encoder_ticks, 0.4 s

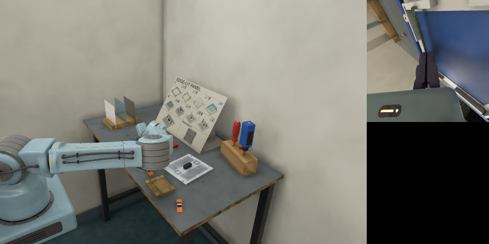R joints 34 88 73 99 -62 37 -149, 582 219 827, -1 76 -65, 0 -65 -76, 1. Torso joints 528. Base. Camera 71 -796 1481, 55 72 -43, 81 -59 4
2429,3046,2884,3175,1339,2471,351,1,528,0,0,2048

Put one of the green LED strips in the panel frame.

2351,2932,2820,3160,1322,2520,438,0,527,0,0,2048
